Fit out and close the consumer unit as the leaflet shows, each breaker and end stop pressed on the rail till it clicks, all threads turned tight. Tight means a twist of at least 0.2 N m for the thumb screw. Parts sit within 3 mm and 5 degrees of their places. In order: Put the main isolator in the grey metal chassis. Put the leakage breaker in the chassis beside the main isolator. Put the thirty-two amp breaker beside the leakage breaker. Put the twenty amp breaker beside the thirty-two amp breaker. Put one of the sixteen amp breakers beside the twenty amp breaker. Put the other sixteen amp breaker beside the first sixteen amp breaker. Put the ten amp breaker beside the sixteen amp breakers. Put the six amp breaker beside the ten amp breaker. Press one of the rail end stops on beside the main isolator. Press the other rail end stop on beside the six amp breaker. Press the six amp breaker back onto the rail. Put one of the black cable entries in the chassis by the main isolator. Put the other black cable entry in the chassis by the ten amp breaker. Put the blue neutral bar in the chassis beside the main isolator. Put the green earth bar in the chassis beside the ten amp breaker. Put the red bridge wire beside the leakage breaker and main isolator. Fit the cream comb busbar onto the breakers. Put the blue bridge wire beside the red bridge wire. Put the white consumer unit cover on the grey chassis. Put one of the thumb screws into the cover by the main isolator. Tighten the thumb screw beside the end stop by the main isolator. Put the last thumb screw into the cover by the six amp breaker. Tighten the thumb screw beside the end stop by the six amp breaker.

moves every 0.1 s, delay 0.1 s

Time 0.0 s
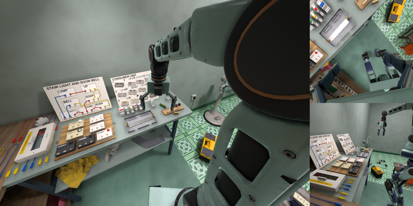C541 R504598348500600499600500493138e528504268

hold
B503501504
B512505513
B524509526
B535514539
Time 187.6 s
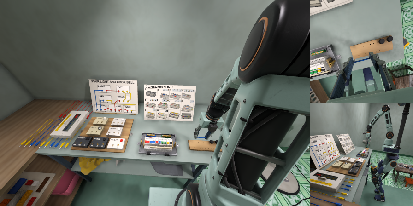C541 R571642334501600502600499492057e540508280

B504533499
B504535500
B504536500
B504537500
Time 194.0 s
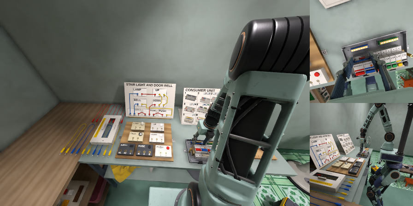C541 R571655331500600500600500492057e544512291

R500501499502500500500
R501502499502501500500
R500503500
R500503500
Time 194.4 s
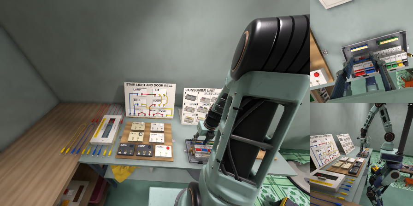C541 R571656331500600503600501492057e545512290

R500502500
hold
hold
hold
R500501501500499500500
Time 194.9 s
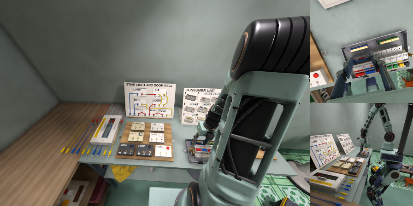C541 R571657331500600503600501492057e545512291

R500502501
R500503500501499500500
R500504500501498500500
R500503501
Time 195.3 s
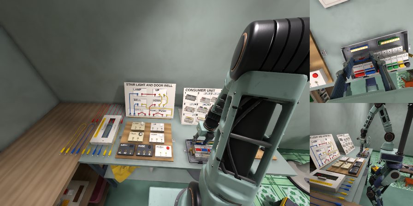C541 R571658331500600503600501493057e546513291

R500503501500499500500
hold
hold
hold
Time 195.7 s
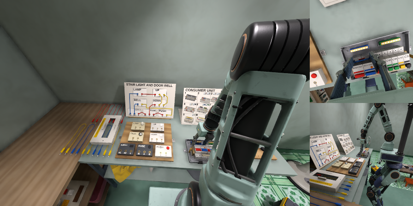C541 R571658331500600503600501493057e546513292

R500500500500500500500
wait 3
R500500500500500500510
R500500500500500500508
hold
hold
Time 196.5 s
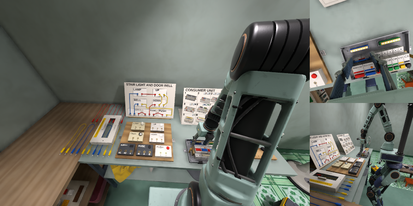C541 R571658331500600503600501493067e546513292

R500499500500499500500
R500496501
R500492501499499500500
R500487501498499500500
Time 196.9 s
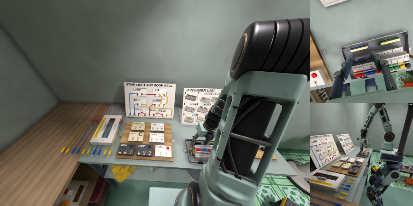C541 R571657331500600503600501494065e545512291

R500485501498500500500
R500488500498500500500
R500492501498500500500
hold
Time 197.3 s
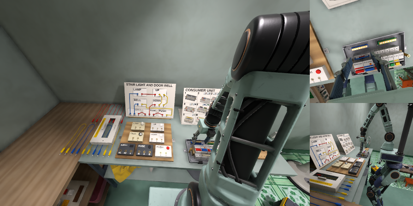C541 R571652331500600500600500495065e544511288

hold
hold
hold
R499501500500501500500
R499503499500502500500
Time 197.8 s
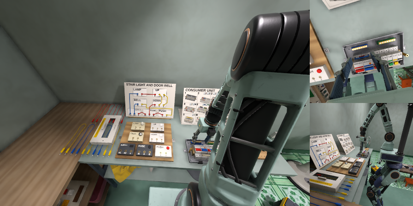C541 R571651332500600499600500495065e543511288

R500507499500502500500
R500510500
R500511501500501500500
R500512500
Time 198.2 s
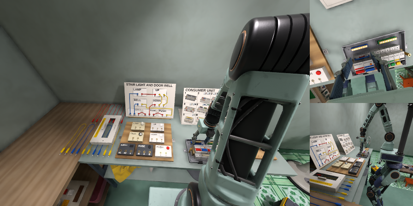C541 R571655332499600499600500492065e544513291

R501510500
R500506500
R500503500
hold
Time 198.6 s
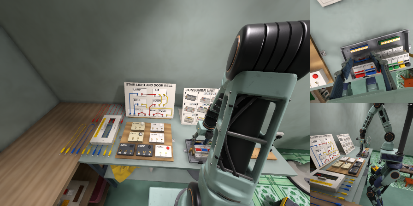C541 R571658332499600499600501492065e545514294

hold
R500499500500500500481
hold
hold
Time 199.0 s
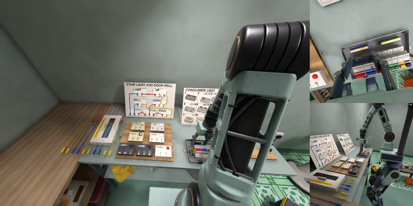C541 R571658331499600499600500492059e545514294

hold
hold
hold
R500500500499500500500
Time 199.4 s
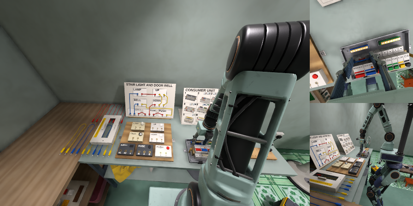C541 R571658331499600499600500492057e545514294

R500500501498500500500
R500500502496500500500
R500499502494500501500
R500499501495500500500
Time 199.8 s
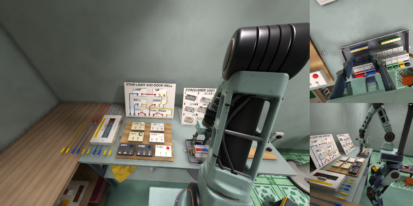C541 R571658332499600494600500492057e545515296

R500500501497500500500
R500500500
hold
hold
